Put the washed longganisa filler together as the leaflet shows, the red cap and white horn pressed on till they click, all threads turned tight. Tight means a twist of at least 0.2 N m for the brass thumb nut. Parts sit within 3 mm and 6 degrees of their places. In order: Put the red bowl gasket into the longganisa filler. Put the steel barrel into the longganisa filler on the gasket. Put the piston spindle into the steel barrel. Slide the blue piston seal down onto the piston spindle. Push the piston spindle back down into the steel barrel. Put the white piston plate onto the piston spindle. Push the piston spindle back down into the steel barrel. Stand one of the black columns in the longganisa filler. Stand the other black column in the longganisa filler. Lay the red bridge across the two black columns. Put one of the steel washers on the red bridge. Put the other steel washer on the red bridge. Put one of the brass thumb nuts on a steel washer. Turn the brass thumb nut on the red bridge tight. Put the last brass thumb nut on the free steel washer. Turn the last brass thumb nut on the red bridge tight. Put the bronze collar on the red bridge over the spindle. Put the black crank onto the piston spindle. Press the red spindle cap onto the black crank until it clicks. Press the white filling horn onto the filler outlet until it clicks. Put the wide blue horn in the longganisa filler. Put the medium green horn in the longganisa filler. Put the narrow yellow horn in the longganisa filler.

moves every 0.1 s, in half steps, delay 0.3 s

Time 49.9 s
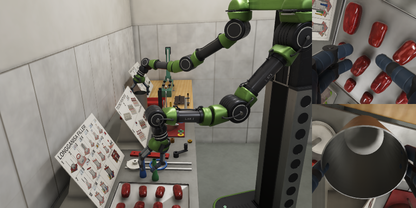C521 R463650710500600500598500521095t500444646i512556647m488555647e553592664 L483658477454588489586548520029t500524646i512478647m488478647e579605499

R562392385
R566410373
R568426361498498498500
R570442355498496498500
R570456351498490498500
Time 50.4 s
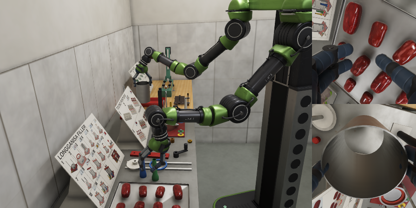C521 R470630697499600501598501521095t500444646i512556647m488555647e558602657 L483658477454588489586548520029t500524646i512478647m488478647e579605499

R570472349498484498500
R570488347498476498500
R570508349498470498500
R574528353498462498500
R578550367498454496500
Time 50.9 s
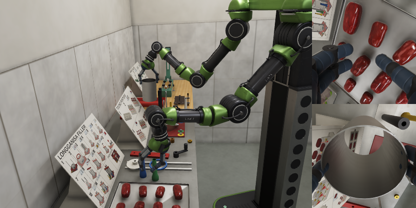C521 R483619669499600500597501525095t500444646i512556647m488555647e566612644 L483658477454588489586548520029t500524646i512478647m488478647e579605500

R582568387498448496500
R579578415498448498500
R573578443498454498500
R557570465498464500500
R536562483498476498500
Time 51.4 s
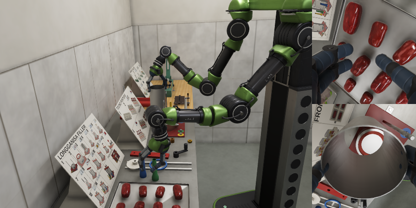C521 R497625642500600500587500549095t500444646i512556647m488555647e579622632 L483658477454588489586548520029t500524646i512478647m488478647e579605500

R520548492498486500500
hold
R506512498
hold
hold
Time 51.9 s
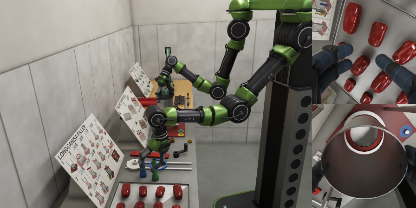C521 R507639635501600499574500568095t500444646i512556647m488555647e592626628 L483658477454588489585548520029t500524646i512478647m488478647e579605500

hold
R500502500
R500508502
R500516502
R502518500
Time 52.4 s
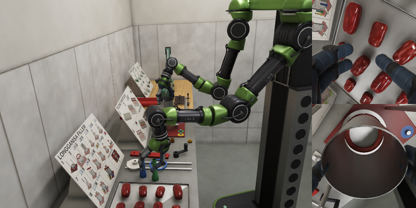C521 R508641635501600499573500569095t500444646i512556647m488555647e594627628 L483658477454588489585548520029t500524646i512478647m488478647e579605500

R502516500
R502514498
R502514498
R502514498
hold
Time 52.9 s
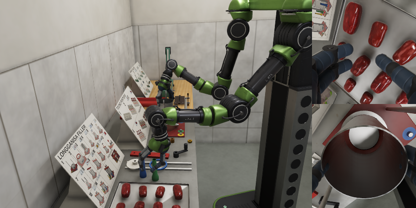C521 R507645635501600499573500569095t500444646i512556647m488555647e595627627 L483658477454588489586548520029t500524646i512478647m488478647e579605500

R502502500
hold
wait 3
R502498502
hold
hold
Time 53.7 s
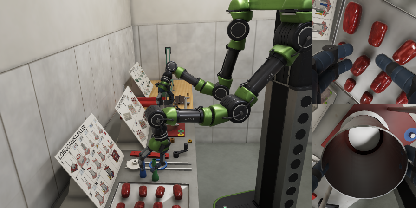C521 R507648635501600499573500568095t500444646i512556647m488555647e596627627 L483658477454588489586548520029t500524646i512478647m488478647e579605500

hold
R504500500t500513501i500489501m500490501
Rt500504500i500496500m500497500
Rt500499500i500501500m500501500
R502500500t500498500i500502500m500502500
Rt500497500i500504500m500504500
Rt500497500i500505500m500505500
Rt500494500i500506500m500506500
Rm500505500
Ri500503500
hold
R502494500
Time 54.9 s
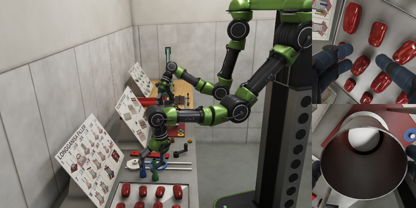C521 R507648635501600499573500568108t500437645i512562647m488562647e596627627 L483658477454588489585548520029t500524646i512478647m488478647e579605500

R502478500
R502454500t500505500i500496500m500497500
R502430500t500513500i500488500m500489500
R500412502t500513500i500488500m500489500
R494404510502498500500t500513500i500488500m500489500
R486406520504498502500t500513500i500488500m500489500
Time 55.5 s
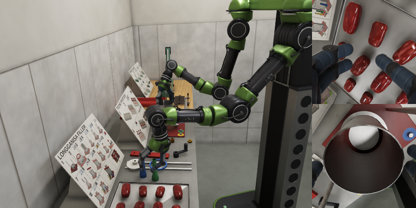C521 R507644635501600499573500569108t500437645i512562647m488562647e595627627 L483658477454588489585548520029t500524646i512478647m488478647e579605500

R471420538508496508500t500513500i500488500m500489500
R459436553512496514500t500512500i500488500m500489500
R451456567516496520500t500512500i500488500m500488500
R449470577518496522500t500512500i500488500m500488500
R447482581520494522500t500512500i500488500m500488500
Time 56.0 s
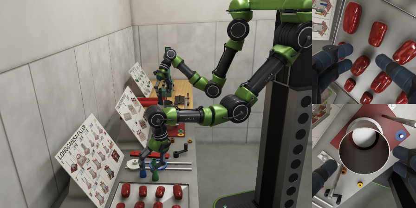C521 R504627639498600502572500570069t500457645i512543647m488545647e585624630 L483658477454588489585548520029t500524646i512478647m488478647e579605500

R447488583520494522500t500511500i500488500m500488500
R449496583520494522500t500505500i500495500m500489500
R449500583520494524500t500504500i500495500m500494500
R451502585520494526500t500501500i500499500m500499500
R451506585522494526500t500506499i500495499m500497499
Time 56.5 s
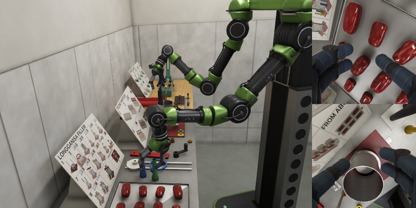C521 R493622654484598513569502572036t500474645i512526647m488528647e579621635 L483658477454588489585548520029t500524646i512478647m488478647e579605500

R451508585522494526500t500501500i500498500m500498500
R449510583524492526500t500504499i500496499m500495499
R449512581524492528500t500498500i500500501m500499500
R447514581524492530500
R445516577526492532500i500501500
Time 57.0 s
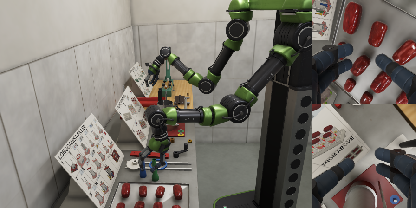C521 R482624671467591524566503575027t500478645i512522646m488523647e578620639 L483658477454588489585548520029t500524646i512478647m488478647e579605500

R441518575528492532500t500499501
R437520569529492534500
R431522565529492536500
R425524553531490538500
R419526541531490538500
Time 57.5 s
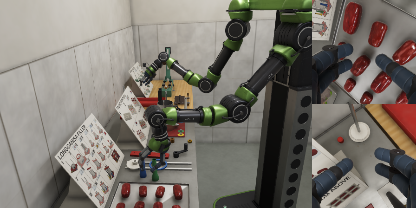C521 R470627687448578536560503580028t500477645i512522646m488522646e578619642 L483658477454588489585548520029t500524646i512478647m488478647e579605500

R418528525531490538500
R418526513529492536500
R428526511522494528500
R442522511514496518500
R464516509
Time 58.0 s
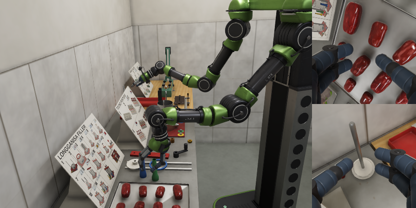C521 R454631697429554545554501584028t500477646i512522646m488522646e577618644 L483658477454588489585548520029t500524646i512478647m488478647e579605500

hold
hold
hold
hold
hold
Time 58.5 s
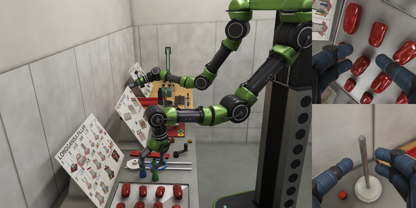C521 R444635699423543548553500585028t500477646i512522646m488522646e572616646 L483658477454588489586548520029t500524646i512478647m488478647e579605500

hold
hold
R502496498
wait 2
R488502506
R474510514
R462516521502500502500
R458522525
R462520523
R470516520
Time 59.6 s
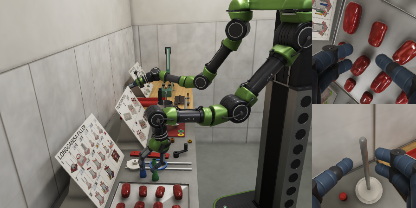C521 R441636700423543548552500585028t500477646i512522646m488522646e569613647 L483658477454588489585548520029t500524646i512478647m488478647e579605500

R482508512
hold
hold
Rt500505499i500497500m500496500
Rt500506499i500496500
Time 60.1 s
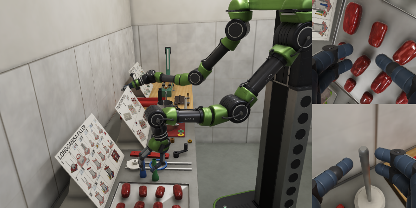C521 R434640704423542548552499585028t500477646i512522646m488522646e563608651 L483658477454588489586548520029t500524646i512478647m488478647e579605500

Rt500506500i500496500m500495500
Rt500504500i500496500m500495500
Rt500504500i500496500m500495500
Rt500505500i500496500m500495500
Ri500496500m500495500
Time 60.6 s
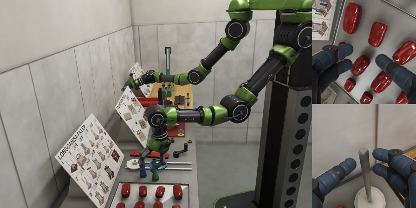C521 R434640704423542548552500585020t500482645i512519646m488518646e562607651 L483658477454588489586548520029t500524646i512478647m488478647e579605500

Rt500504500i500496500m500495500
Ri500496500m500501500
Rt500499500i500496500m500501499
Rt500501499i500499500m500498499
Rt500510496i500494498m500490497
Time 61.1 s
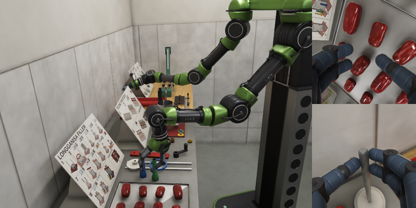C521 R434640704423542548552500585009t500487646i512513646m488513647e562607651 L483658477454588489585548520029t500524646i512478647m488478647e579605500

Rt500519491i500487494m500484494
Rt500524487i500482491m500480491
R502496498498500500500
R502490498494500494500t500522488
R502482500492500488500t500521489
R502474500492500486500
R502470500494500488500
R504476498
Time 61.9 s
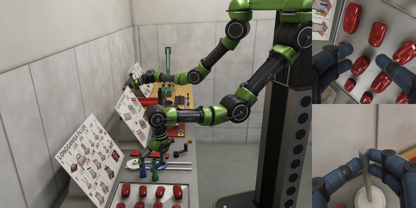C521 R434640704424545547552500585005t500490644i512511646m488512646e561607652 L483658477454588489586548520029t500524646i512478647m488478647e579605500

R504482498
hold
R504492498
hold
hold
